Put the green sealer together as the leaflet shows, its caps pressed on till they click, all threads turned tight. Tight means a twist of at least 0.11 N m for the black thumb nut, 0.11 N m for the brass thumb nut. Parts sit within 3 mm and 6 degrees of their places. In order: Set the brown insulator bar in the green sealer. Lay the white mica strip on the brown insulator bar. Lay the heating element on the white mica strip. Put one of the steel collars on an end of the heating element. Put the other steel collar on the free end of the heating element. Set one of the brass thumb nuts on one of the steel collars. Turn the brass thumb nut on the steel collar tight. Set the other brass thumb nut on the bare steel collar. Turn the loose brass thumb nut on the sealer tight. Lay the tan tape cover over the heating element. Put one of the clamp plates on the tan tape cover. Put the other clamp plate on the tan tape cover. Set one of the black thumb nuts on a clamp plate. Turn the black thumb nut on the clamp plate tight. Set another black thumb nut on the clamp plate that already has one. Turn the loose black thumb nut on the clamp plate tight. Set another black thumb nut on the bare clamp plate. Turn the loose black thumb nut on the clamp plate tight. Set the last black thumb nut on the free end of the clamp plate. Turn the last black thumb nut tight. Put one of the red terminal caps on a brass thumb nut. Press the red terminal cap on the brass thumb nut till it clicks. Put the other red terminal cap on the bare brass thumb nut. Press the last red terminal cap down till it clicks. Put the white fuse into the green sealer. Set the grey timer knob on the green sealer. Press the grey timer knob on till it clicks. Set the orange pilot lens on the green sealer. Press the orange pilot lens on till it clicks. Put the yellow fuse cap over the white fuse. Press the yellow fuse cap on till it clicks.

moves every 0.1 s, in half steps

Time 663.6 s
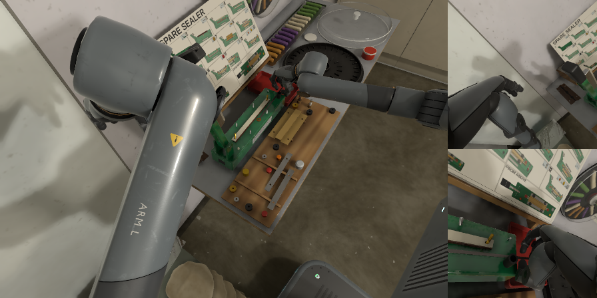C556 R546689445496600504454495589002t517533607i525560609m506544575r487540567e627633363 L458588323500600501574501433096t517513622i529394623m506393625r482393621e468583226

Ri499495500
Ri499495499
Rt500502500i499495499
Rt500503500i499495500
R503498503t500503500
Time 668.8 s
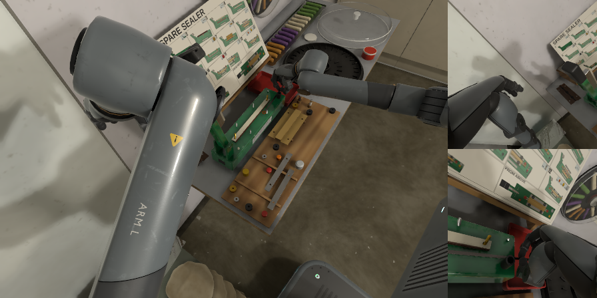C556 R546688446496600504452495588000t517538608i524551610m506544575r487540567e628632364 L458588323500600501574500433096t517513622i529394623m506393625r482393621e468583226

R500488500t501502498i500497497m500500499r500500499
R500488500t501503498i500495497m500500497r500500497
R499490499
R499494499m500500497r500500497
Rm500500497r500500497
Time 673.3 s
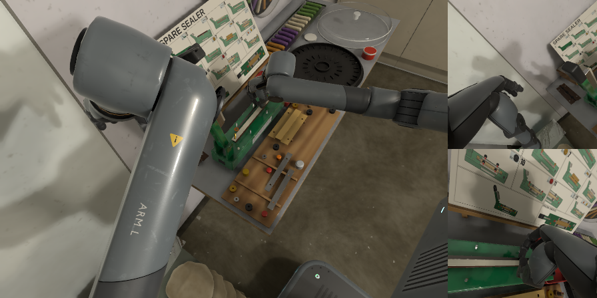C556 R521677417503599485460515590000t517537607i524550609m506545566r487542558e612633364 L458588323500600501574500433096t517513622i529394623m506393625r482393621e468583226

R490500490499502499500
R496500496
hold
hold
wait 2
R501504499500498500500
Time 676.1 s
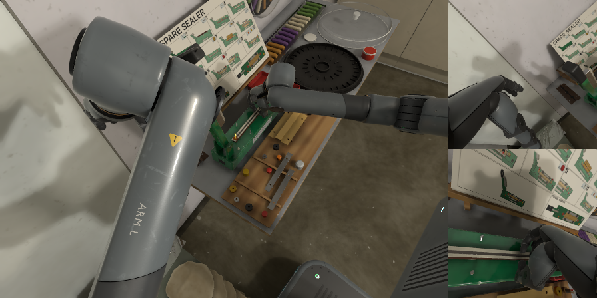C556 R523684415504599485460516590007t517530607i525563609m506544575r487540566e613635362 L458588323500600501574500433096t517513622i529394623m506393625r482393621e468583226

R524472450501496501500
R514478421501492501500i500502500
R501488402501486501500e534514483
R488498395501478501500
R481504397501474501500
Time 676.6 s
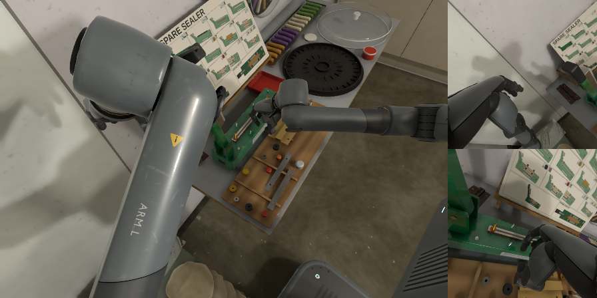C556 R524680391504599487447513584011t517527607i526566609m506544575r487540566e623639357 L458588323500600501574500433096t517513622i529394623m506393625r482393621e468583226

R477508401503470503500 L499500501
R476510405503466503500
R474512412501464504500
R473514419503464506500
R473516425504464504500
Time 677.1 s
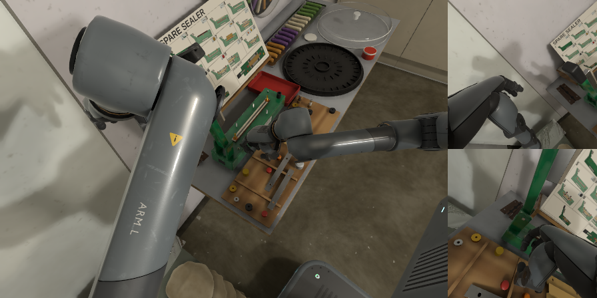C556 R516684367504600493423507563011t517527607i526566609m506544575r487540566e624642353 L458588323500600501574500433096t517513622i529394623m506393625r482393621e468583226

R473516434504466504500e493500501
R473516439503466506500
R473518442503464506500
R470520442504464504500
R467522445504466504500
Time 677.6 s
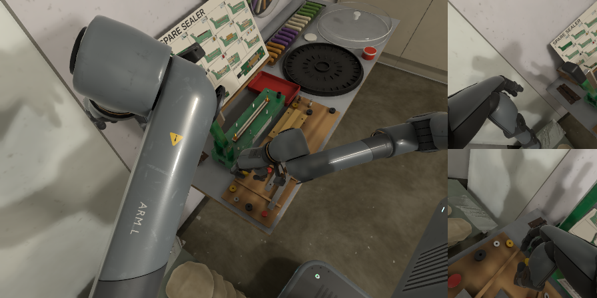C556 R508689350502600498406502534011t517527607i526566609m506544575r487540566e621643353 L458588323500600501574501433096t517513622i529394623m506393625r482393621e468583226

R465524448503466503500
R462526453503468503500
R462528465501476504500
R466528475501486504500
R477518486501492501500
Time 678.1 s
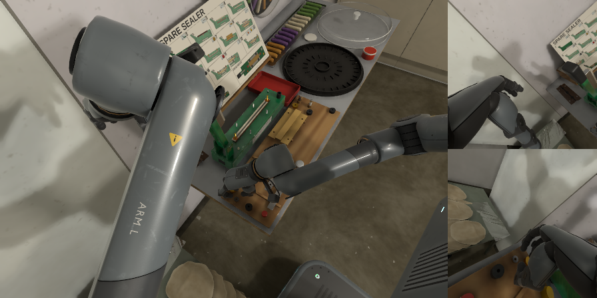C556 R498696340499600501401499512011t517527607i526566609m506544575r487540566e612643352 L458588323500600501574501433096t517513622i529394623m506393625r482393621e468583226

R490508496
hold
R500500500
hold
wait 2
R501508501499502504500
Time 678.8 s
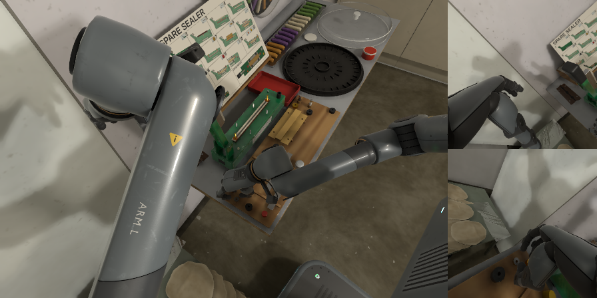C556 R497697340499600501401499511011t517527607i526566609m506544575r487540566e610643352 L458588323500600501574500433096t517513622i529394623m506393625r482393621e468583226

R503516503
R501520501500500503500
R500520500
R500516500
R500510500t500503500i500497500
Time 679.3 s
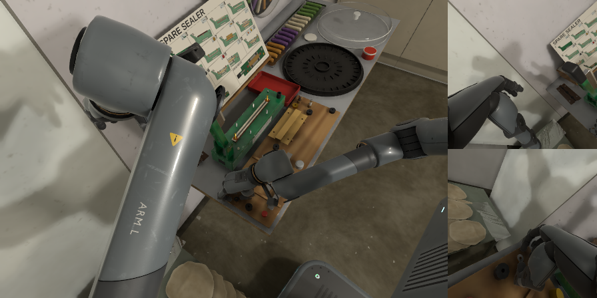C556 R497702341497600500401497512011t517527607i526566609m506544575r487540566e611645350 L458588323500600501574501433096t517513622i529394623m506393625r482393621e468583226

Rt500505500i499495500
hold
Ri499495500
Ri499495500 L500500500
Ri499495500
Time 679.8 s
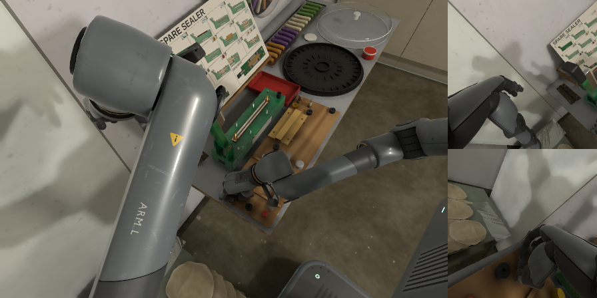C556 R498702340497600500401497512004t517531608i525559609m506544575r487540566e612645350 L458588323500600501574501433096t517513622i529394623m506393625r482393621e468583226

Rt500499500
Rt500500499i500499498m500500499
Rt501502499i500498498m500500497r500500497
hold
Rt501504499i500496499m500500497r500500497
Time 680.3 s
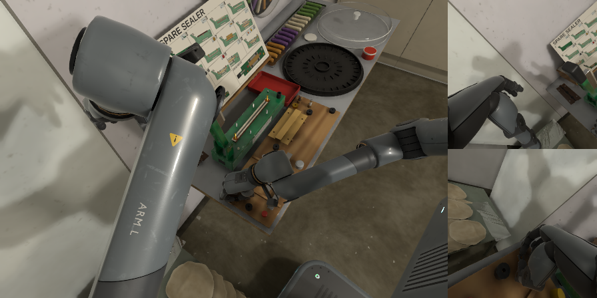C556 R497702341497600500401497512003t517531607i525557608m506544573r487540564e611645350 L458588323500600501574500433096t517513622i529394623m506393625r482393621e468583226

R500496500m500500497r500500497
R500488500m500500497r500500497
R510478504t500504499m500500497r500500497
R527470513m500500497
R541462532499502501500m500500497r500501498e542480531
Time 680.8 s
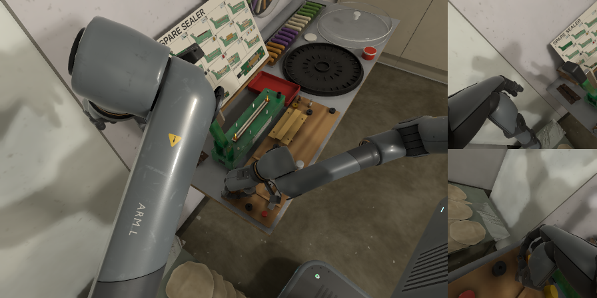C556 R500698342497600500401497512002t517532607i525557609m506544568r487540560e615644352 L457588323500600501574500433096t517513622i529394623m506393625r482393621e468583226

R547452555
R541444572499504499500i500496498m500501498r500501499
R531440582499508499500
R520440585500510500500r500501499
R511444588501514499500
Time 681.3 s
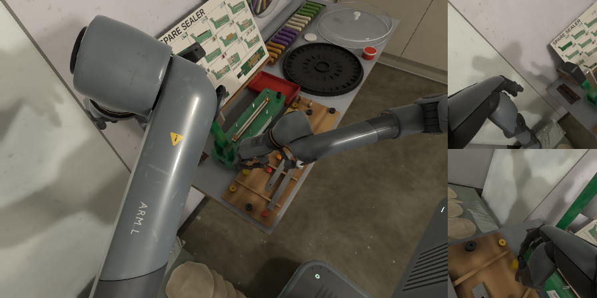C556 R510683361496600500402496518003t517532607i525556609m506545566r487541559e626634362 L458588323500600501574501433096t517513622i529394623m506393625r482393621e468583226

R503446591501518499500
R493450595500524500500
R480466591500528500500
R465486584501530499500
R456508561501524499500
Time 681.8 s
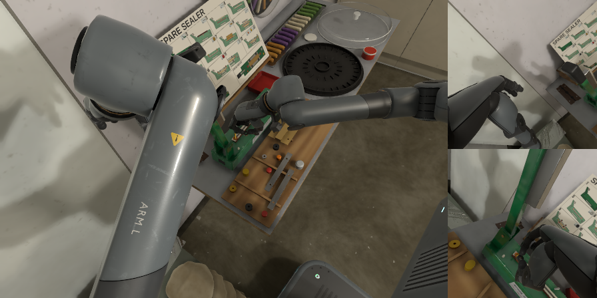C556 R507672386497600501408497540003t517532607i525556609m506545565r487542558e620629367 L458588323500600501574501433096t517513622i529394623m506393625r482393621e468583226

R459526533500514500500
R470528510501506501500
R486518500
R496506499
hold
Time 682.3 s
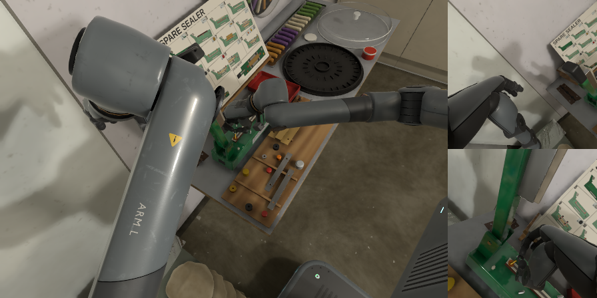C556 R500677390497600501411496546003t517532607i525556609m506545565r487542558e613631366 L458588323500600501574501433096t517513622i529394623m506393625r482393621e468583226

hold
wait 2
R500500500
hold
hold
R497502500
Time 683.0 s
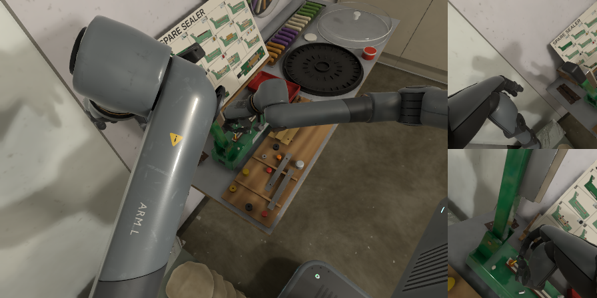C556 R500677390496600501411496546003t517532607i525556609m506545565r487542558e613631366 L458588323500600501574501433096t517513622i529394623m506393625r482393621e468583226

R497508500
R500512500
R500516500
R500524500
R500530500
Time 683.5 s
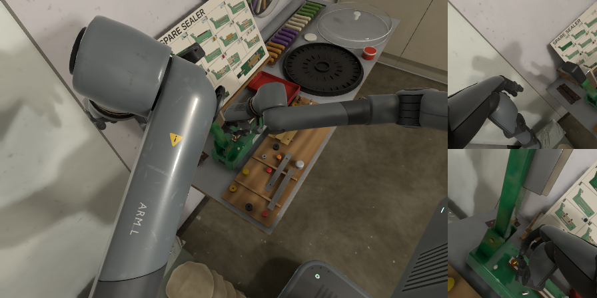C556 R499681390497600501411496546003t517532607i525556609m506545565r487542558e612632364 L458588323500600501574501433096t517513622i529394623m506393625r482393621e468583226

R500524500
R500514500
R500510500e501496501
R501506499i500497499
Rt500501500i500499500
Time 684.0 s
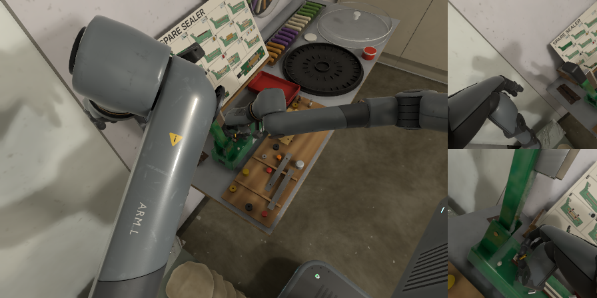C556 R499685390497600501411496546003t517532607i525556609m506545565r487542558e612633364 L458588323500600501574501433096t517513622i529394623m506393625r482393621e468583226

Rt500499500i500501500
R500500500t500498500
Rt500497500i500503500
Rt500494500i501508500m500499503r500499503
Ri501508500m500500505r500499505
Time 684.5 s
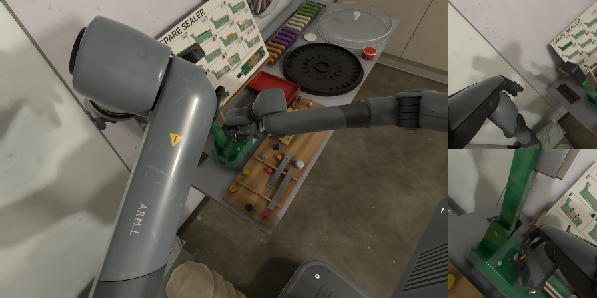C556 R500685390497600501411496546007t517529607i525560609m506545566r487542558e612633364 L458588323500600501574500433096t517513622i529394623m506393625r482393621e468583226

Rt500498500m500499507r500498506
Ri500503500m500500506r500499505
R500498500r500500504
R501488499m500500502
R504476499i500499500
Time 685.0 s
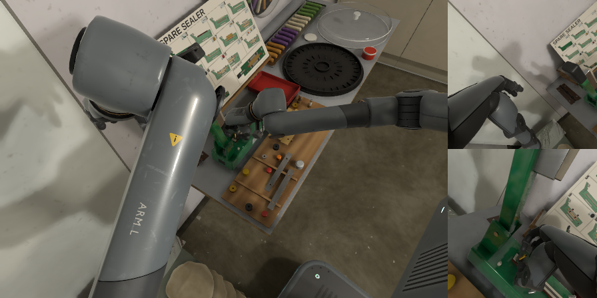C556 R500684390496600501411496546012t517527607i526566609m506544574r487540566e612632364 L458588323500600501574500433096t517513622i529394623m506393625r482393621e468583226

R514462494500502500500t501502500i500497499
R530456487499504499500t500501500i500499500m500500501
R551474477499514499500t501502499i500498499m500499500
R566498470499524499500t500501500i500501500m500500501
R564518473500528497500
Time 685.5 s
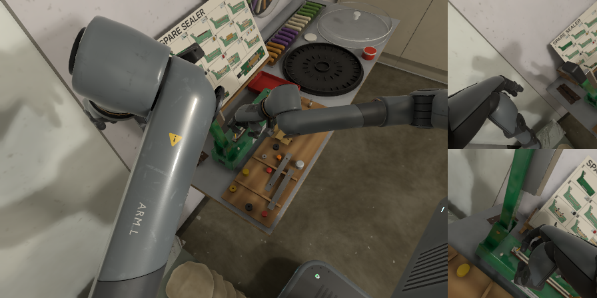C556 R510677386497600501416497555008t518529607i526564608m506543575r487541566e622633363 L458588323500600501574500433096t517513622i529394623m506393625r482393621e468583226

R552530479500530497500t500499501i500501501
R542538480499532499500
R537542483500532497500
R530546484499530496500
R527548487499528496500
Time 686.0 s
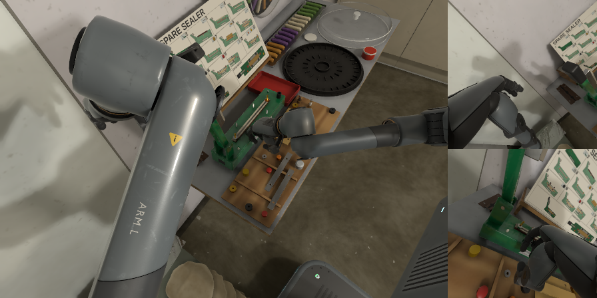C556 R522688381500600501436499577010t517528608i526565609m506544575r487541566e628641354 L458588323500600501574500433096t517513622i529394623m506393625r482393621e468583226

R520546491499522499500
R514542494500514500500e501510484
R506528497e500504494
R501512499500502500500e499502499
R500504500
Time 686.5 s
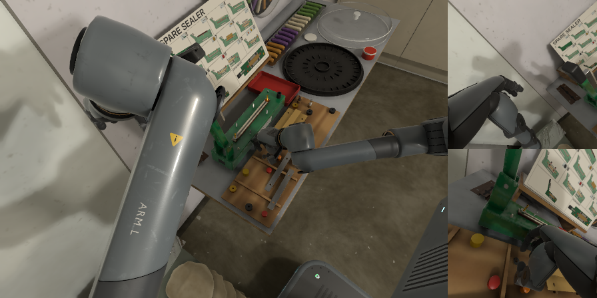C556 R525697379500600500445500584010t518528608i526565609m506544575r487541566e629644350 L458588323500600501574500433096t517513622i529394623m506393625r482393621e468583226

hold
hold
hold
hold
R501508501504500501500
R503516500508500506500
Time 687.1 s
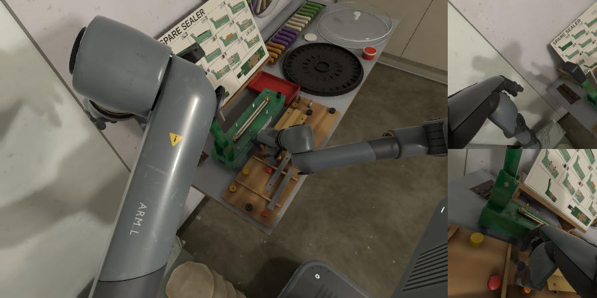C556 R525698379499600503445498584010t518528608i526565609m506544575r487541566e629644350 L458588323500600501574500433096t517513622i529394623m506393625r482393621e468583226

R503520497
R500518497
R500514500
R500510500t500503500i500497500
Rt500505500i500494500
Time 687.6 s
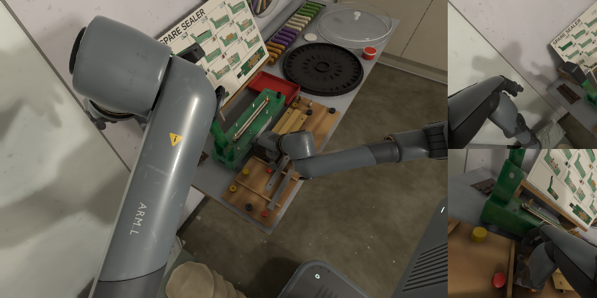C556 R525702379498600504445495584008t517529608i525564609m506544575r487541566e630645348 L458588323500600501574500433096t517513622i529394623m506393625r482393621e468583226

hold
Ri500494500
Ri500494500
Rt500497499i500499499
Rt500500498i500498497m500500498r500500499
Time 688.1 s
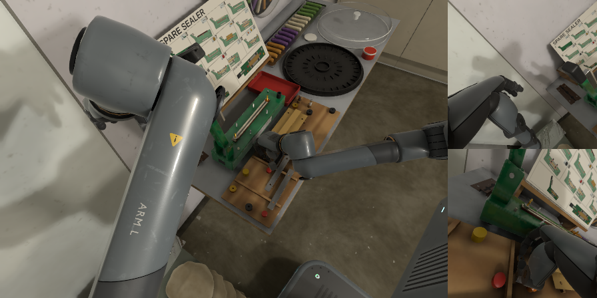C556 R525702379498600504445495584004t517530608i525558609m506544575r487541566e630645348 L458588323500600501574501433096t517513622i529394623m506393625r482393621e468583226

Rt501502498i500498497m500500497r500500497
Ri500496499
R500498500t500503499m500500497r500500497
R500492500i500496499m500500497r500500497
R500482500t500504499i500496498m500500497
